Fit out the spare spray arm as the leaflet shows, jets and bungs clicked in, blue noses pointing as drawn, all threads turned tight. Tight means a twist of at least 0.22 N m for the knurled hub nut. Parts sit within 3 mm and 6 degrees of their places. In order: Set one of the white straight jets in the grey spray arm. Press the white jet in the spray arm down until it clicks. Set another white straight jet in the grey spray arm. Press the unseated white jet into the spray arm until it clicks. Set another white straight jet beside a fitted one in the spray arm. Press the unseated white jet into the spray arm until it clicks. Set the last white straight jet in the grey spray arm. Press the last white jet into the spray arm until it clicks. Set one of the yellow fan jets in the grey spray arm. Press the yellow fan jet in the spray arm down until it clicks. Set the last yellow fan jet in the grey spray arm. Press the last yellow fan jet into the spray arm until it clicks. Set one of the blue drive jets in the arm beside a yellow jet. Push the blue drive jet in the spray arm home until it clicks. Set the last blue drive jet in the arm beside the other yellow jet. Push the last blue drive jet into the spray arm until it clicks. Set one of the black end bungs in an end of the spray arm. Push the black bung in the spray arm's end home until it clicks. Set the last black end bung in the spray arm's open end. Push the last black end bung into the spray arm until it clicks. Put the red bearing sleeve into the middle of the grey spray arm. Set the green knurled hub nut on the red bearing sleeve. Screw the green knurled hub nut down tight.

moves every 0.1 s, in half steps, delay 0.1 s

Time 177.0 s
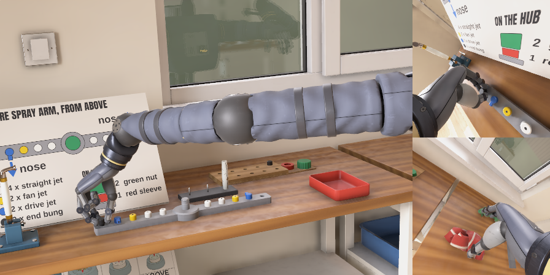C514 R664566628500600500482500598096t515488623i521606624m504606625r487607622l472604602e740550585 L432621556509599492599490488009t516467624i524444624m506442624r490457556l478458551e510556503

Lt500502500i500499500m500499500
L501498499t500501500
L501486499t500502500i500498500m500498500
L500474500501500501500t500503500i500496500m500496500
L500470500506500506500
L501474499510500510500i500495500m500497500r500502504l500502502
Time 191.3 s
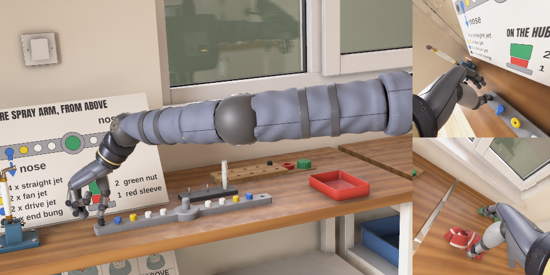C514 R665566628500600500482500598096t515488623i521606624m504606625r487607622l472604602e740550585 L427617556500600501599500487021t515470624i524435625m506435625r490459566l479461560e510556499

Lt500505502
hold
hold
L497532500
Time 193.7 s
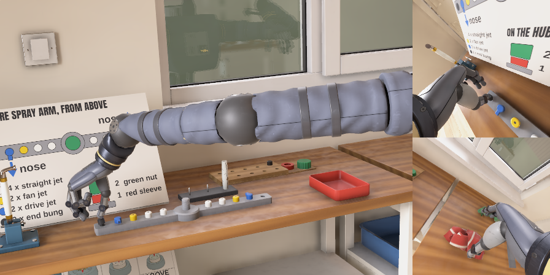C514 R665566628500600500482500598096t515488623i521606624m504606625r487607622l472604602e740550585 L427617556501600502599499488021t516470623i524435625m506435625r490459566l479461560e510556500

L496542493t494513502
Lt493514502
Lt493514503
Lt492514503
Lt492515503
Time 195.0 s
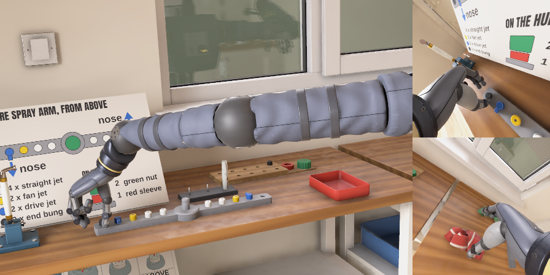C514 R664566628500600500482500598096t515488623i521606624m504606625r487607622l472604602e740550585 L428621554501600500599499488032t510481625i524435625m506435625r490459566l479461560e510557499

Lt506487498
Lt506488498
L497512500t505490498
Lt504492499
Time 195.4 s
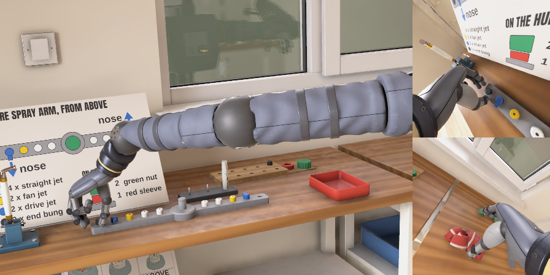C514 R664566628500600500482500598096t515488623i521606624m504606625r487607622l472604602e740550585 L428621555501600500599499487022t515472624i524435625m506435625r490459566l479461560e510557498

L497510500t503500500i500494500m500494500
L500504500t502512501i500486500m500486500
L500498500t502523501i500481500m500481500
L501496501t501526500
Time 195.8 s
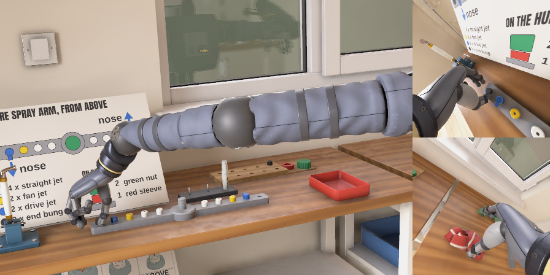C514 R664566628500600500482500598096t515488623i521606624m504606625r487607622l472604602e740550585 L428622554500600500599500488034t518474624i524425625m506425625r490459566l479461560e510556498

L503496500t500521499
L501488499t498506500
L500482500t497498500
L500480500
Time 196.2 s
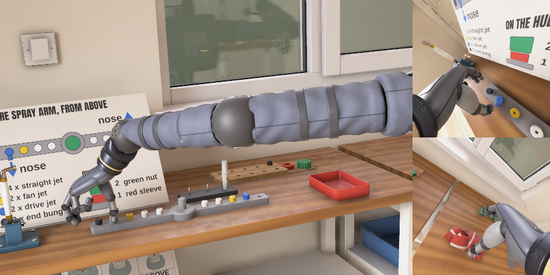C514 R664566628500600500482500598096t515488623i521606624m504606625r487607622l472604602e740550585 L428620554500600500599500487067t517496624i524415625m506414625r490459566l479461560e510556497

L500480500t499497500
L499480499
L501480499
hold
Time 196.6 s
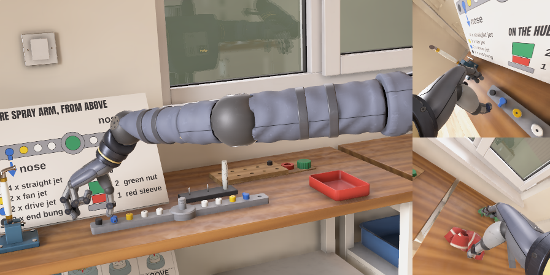C514 R664566628500600500482500598096t515488623i521606624m504606625r487607622l472604602e740550585 L428615554500600500599500488063t515492624i524415625m506414625r490459566l479461560e510555496

L500496500
hold
hold
hold
hold
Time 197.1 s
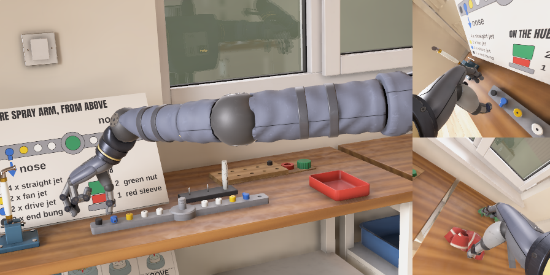C514 R664566628500600500482500598096t515488623i521606624m504606625r487607622l472604602e740550585 L428614554500600500599500487063t515492624i524414625m506414625r490459566l479461560e510554495

L497502506t500490500i500509500m500508500
L493506510t500487500i500512500m500512500
L490506512t500488500i500512500m500512500
L488506511t500501500i500501500m500501500
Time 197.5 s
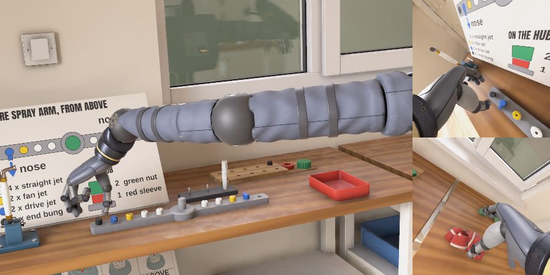C514 R664566628500600500482500598096t515488623i521606624m504606625r487607622l472604602e740550585 L427615556500600500599500487043t515482624i524424625m506424625r490459566l479461560e510555497

L490504510t500496500i500502500m500501500r500500499l500500499
L491504508t500499500i500503500m500503500r500501500
L494502506t500496500i500505500r500500501
Lt500499500i500501500m500501500r500500501
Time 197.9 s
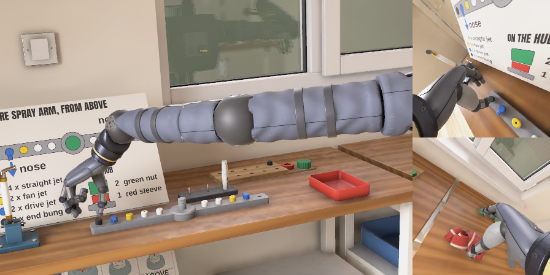C514 R664566628500600500482500598096t515488623i521606624m504606625r487607622l472604602e740550585 L425616558500600500599500487037t515479624i524428625m506427625r490460565l479461559e511556503

Lt500494500i500502500m500501500r500500499
Lt500498500i500503500m500503500r500501500l500500501
Lt500496500i500505500m500504500r500500501
Lt500496500i500504500m500504500r500500501
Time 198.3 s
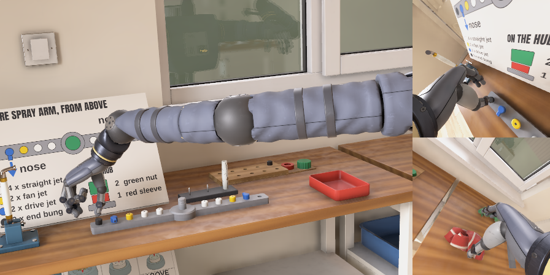C514 R664566628500600500482500598096t515488623i521606624m504606625r487607622l472604602e740550585 L424616558500600500599500487030t515476624i524432625m506430625r490460566l479461560e511556504

Lt500499500i500501500m500501500
Lt500494499i500503499m500503499r500500498l500500499
Lt500499500i500501500m500501500r500500499
Lt500494499i500503500m500503500r500500499
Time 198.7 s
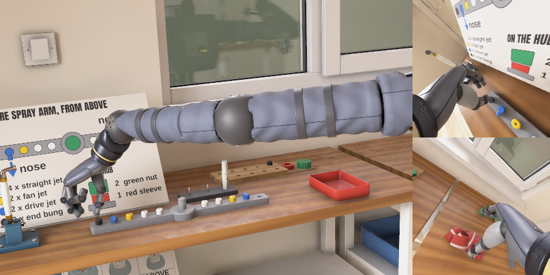C514 R664566628500600500482500598096t515488623i521606624m504606625r487607622l472604602e740550585 L424616558500600500599500487022t516471624i524435625m506434625r490460566l478461559e511556504

Lt499501501i500499501m500501501r500500501
Lt500497500i500502500m500502500r500499500
L500504500t500503500i500499500m500499500r500500501l501500501
L500508500t500502500i500499500m500499500
L500508500
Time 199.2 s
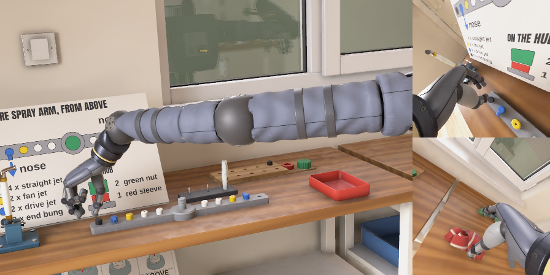C514 R664566628500600500482500598096t515488623i521606624m504606625r487607622l472604602e740550585 L424617558500600500599500488020t515470624i524436625m506435625r490460566l479461560e511557504

L500506500
L499508501
L499510501
L500512500
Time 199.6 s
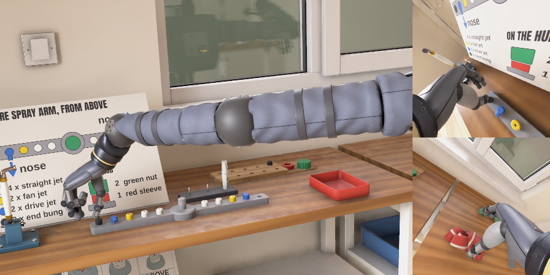C514 R664566628500600500482500598096t515488623i521606624m504606625r487607622l472604602e740550585 L424618558500600500599500488022t515472624i524435626m506434625r490460566l479461560e511557505

L499514501
L499516501
hold
hold
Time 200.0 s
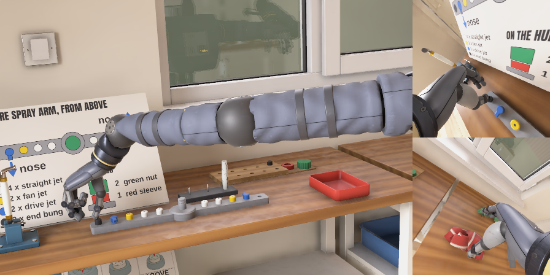C514 R664566628500600500482500598096t515488623i521606624m504606625r487607622l472604602e740550585 L424618558500600500599500488020t515469623i524435626m506434625r490460566l479461560e511558506

Lt499503501
Lt499504502
L497518500
L496524501t499505502
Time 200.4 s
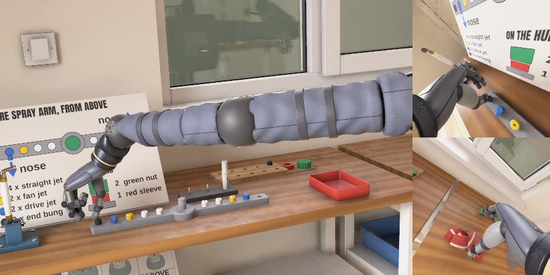C514 R664566628500600500482500598096t515488623i521606624m504606625r487607622l472604602e740550585 L424618558500600501599500488019t515469624i524435626m506434625r490460566l479461560e511558506

L496530501t499506501
L494536500
Lt499507501
Lt499507502
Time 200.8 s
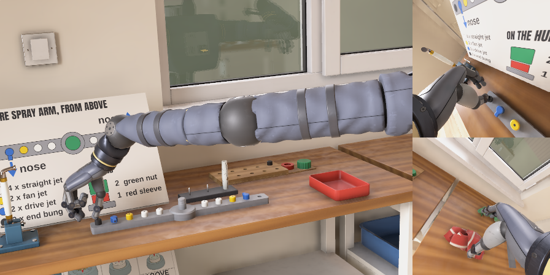C514 R665566628500600500482500598096t515488623i521606624m504606625r487607622l472604602e740550585 L424619558500600501599500488020t516469624i524435626m506434625r490460566l479461560e511558507

Lt498508502
hold
L494532503t498508502
L496510501
L499488501t498509502
